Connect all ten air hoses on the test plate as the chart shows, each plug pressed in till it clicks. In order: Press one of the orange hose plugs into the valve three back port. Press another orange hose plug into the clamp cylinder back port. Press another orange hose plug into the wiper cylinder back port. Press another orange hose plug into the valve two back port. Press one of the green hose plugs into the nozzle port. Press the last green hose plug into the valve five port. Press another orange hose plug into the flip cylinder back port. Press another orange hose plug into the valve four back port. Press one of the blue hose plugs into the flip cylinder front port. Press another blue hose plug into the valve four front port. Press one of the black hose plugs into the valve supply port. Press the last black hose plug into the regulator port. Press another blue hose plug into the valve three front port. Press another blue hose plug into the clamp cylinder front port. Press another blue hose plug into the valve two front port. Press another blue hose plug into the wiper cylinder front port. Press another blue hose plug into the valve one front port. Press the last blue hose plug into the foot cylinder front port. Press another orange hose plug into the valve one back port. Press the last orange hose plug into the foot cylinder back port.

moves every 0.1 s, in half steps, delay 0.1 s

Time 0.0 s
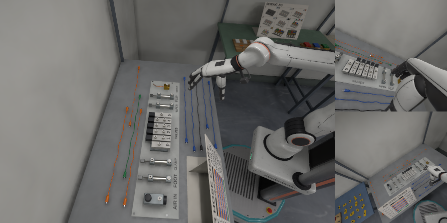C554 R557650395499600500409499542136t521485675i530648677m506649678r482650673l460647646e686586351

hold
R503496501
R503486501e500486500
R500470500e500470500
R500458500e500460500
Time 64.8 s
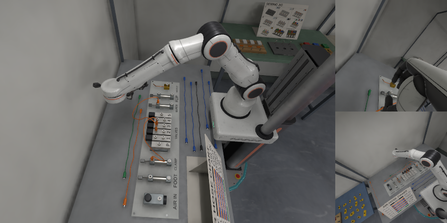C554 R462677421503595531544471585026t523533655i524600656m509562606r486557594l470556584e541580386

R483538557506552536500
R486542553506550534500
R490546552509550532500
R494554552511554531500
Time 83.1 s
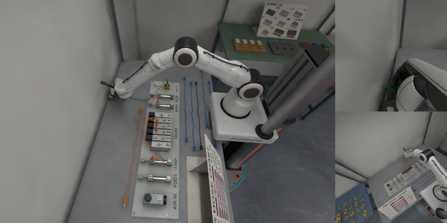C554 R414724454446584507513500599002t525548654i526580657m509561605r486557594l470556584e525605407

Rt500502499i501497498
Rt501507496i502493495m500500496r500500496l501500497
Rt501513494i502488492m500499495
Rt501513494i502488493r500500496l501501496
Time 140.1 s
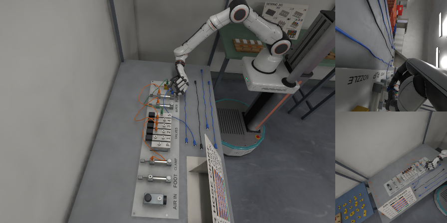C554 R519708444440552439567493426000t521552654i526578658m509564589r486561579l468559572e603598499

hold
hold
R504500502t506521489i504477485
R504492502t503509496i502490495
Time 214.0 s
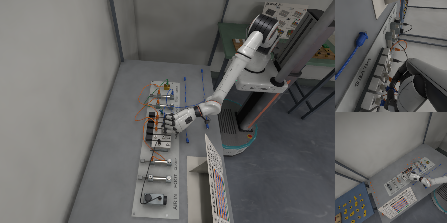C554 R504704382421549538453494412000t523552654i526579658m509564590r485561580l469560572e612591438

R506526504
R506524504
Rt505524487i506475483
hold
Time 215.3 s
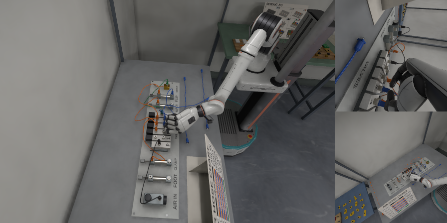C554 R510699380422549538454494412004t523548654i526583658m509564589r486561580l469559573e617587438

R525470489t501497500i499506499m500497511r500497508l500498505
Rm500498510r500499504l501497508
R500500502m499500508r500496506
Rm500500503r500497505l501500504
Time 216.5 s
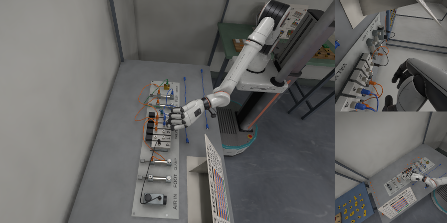C554 R509682377412544520468478408026t523533655i524599656m509562605r486557594l470555585e619578446

R518472509472462505500
R531478514472458495500
R541488516475458487500
R553496523475456481500
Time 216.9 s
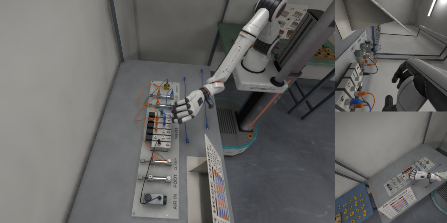C554 R516677377413546484495460409026t524534654i524600656m509562605r486557594l470555585e617572457

R563506527477454473500
R570514536482454465500
R576522544488454459500
R581530552494454456500
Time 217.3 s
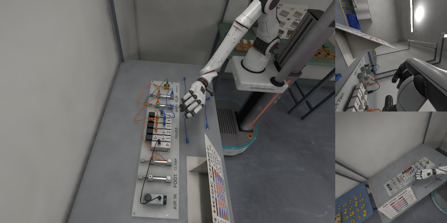C554 R532680382436559452514447417026t524534654i524600656m509562605r486557594l470555585e613570468

R585538562501456450500
R582542572507458448500
R578542580513460449500
R578544588521460449500
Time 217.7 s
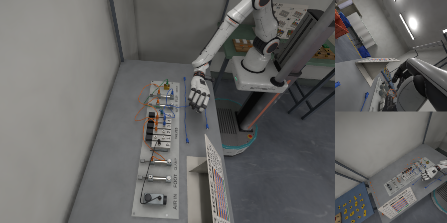C554 R552690396478577440519443420026t524534654i524600656m509562605r486557594l470555585e608571477

R573544592526462451500
R567544598534464454500
R559540599540464458500
R551534599544466464500
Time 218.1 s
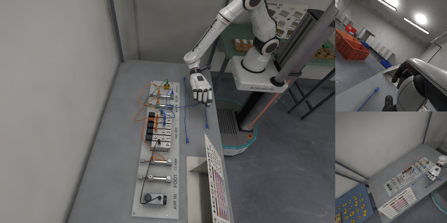C554 R569700417520589459525455414026t524534654i524600656m509562605r486557594l470555585e602575482

R545532598550466468500
R537528592553466473500
R532526588555466479500
R522524575551470485500
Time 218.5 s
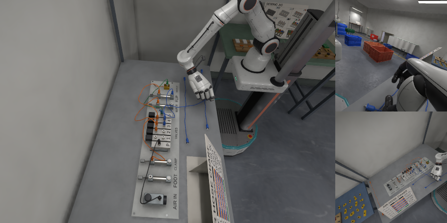C554 R579707440544590500539481410026t524534654i524600656m509562605r486557594l470555585e598579480

R513526559545474490500
R506538538530482496500
R505544516516490499500
R504530506
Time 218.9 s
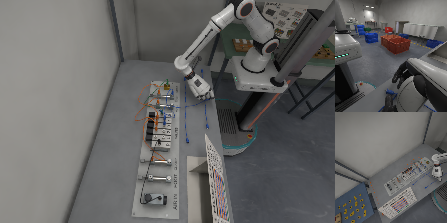C554 R581715450547584526550499413026t524534654i524600656m509562605r486557594l470555585e594585476

R502510502
hold
hold
R511514489t500505500i500497500
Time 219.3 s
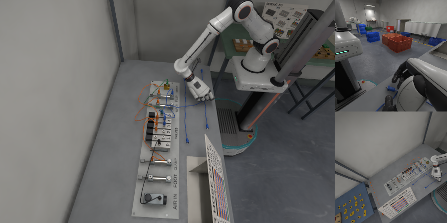C554 R581716450547584527551500414026t524534654i524600656m509562605r486557594l470555585e593586476

R517528477t501510500i501492500
R515528479500498500500t501512500i501488500
R508518490t500502500i500498499l500500499
R504514496t500507497i501493496m500500497r500501497l500501497
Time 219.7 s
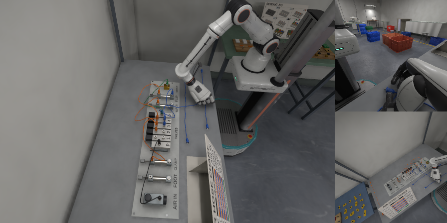C554 R583722446547584528552500414011t524544654i525590656m509562605r486557594l470555585e592589472

R504512500t500497500i500497500m499500500r500501500l500501500
R502512502t500500501i500497502m500500501r500500501l500500501
R502510502t500500502i500499502m500500502
R502506502t501506499i501494498m500500499r500500499l501500499
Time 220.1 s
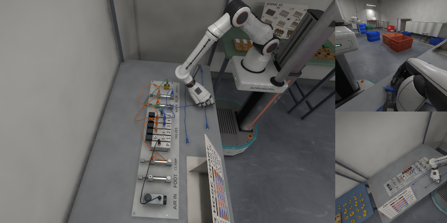C554 R583725446547584528551500414011t524543654i525589657m509562605r486557594l469556585e591591472

Rt502515494i503486493m500500496r500500496l501501496
Rt501512495i502489495m500500495r500500496
Rt499497502i499505502m500500502r500500502l500499502
Rt498494503i498507504m500500503r500500503l500500502
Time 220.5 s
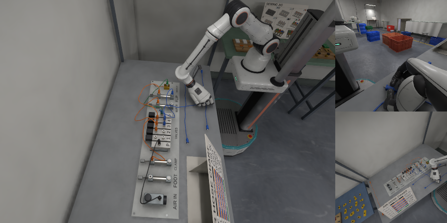C554 R583725446547584528551500414000t526551652i526581653m509561601r486557591l470556582e591591472

Rt499498502i499501502r500500502l500499502
Rt500501500i501496500m500501498r500501497l501500498
Rt500503499i501494498m500500496r500500496l501500497
Rt500505499i501494499m500500496r500500496l501501496
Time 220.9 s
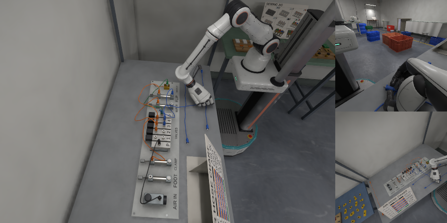C554 R583725446546584528551500414001t525549653i526582655m509562602r486558591l470556582e591591472

Rt500505499i500495499m500500496r500501496
Rm500500496r500501496l500501497
Rt500506498i501495498m500500496r500501496l500501497
Rt500507498i501494498m500500496r499501496l500501497
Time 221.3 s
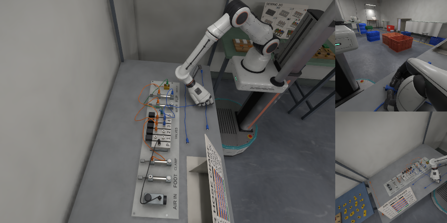C554 R583725446546584528551500414000t525551654i526580656m509562597r486558586l470557578e591591472

Rt500508497i501493497m500500496r499501496l500501497
Ri501492497m500501496l500501497
Rt500509496r500502498
Ri502491496
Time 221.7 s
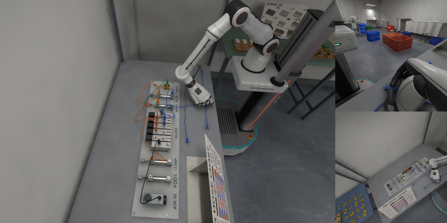C554 R583725446546584527551500414000t525551654i526579656m509563592r486559582l469558574e591591472

Rt501510496r500501500l501500500
Rt501511496i502490495
Rt501512495
R502488502i502489494r500500499
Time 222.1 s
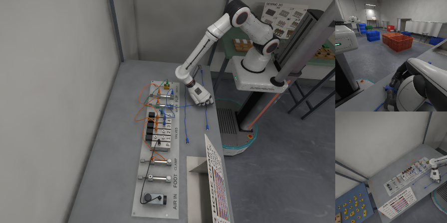C554 R583725446546584527551500414000t525552654i526579656m509563592r486560582l469558574e591591472

R502454500
R496420494498498506500i502489495m500501498r500501498l500501499
R487396475493496516500
R472392453489492523500t501513494i501488493m500501498l500501498
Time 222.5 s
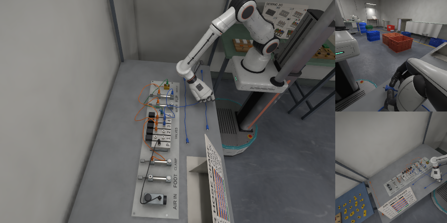C554 R582710443541587526552501415000t525552654i527579656m509564590r486561581l469559573e599580473

R459406430485488527500t502515493i502486492r499501499
R448430411481486527500m500500499
R441444401477486525500
R437456395475488525500r500500499
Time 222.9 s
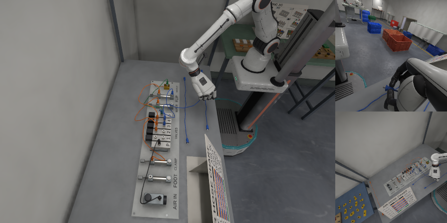C554 R569694424519597516560501420000t525552654i527579656m509564589r485561580l469560572e609572470

R437466395475490525500
R435472395473490525500
R435478393471490525500
R435484395469490522500
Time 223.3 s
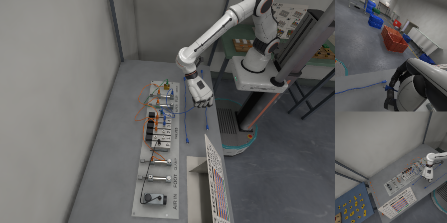C554 R554688400501600498567498426000t525552654i527579656m509564589r486561579l469560572e607576465

R433488395469492522500
R433490397467494524500
R433494393465494526500
R435498395465496526500
